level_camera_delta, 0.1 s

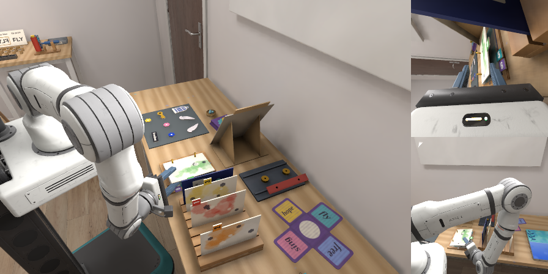R -117 616 562, 47 19 86, 12 95 -28, 45. Base. Camera 669, -1 62 78, 100 2 0

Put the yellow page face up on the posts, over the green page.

R498499496500500500500 B500500500
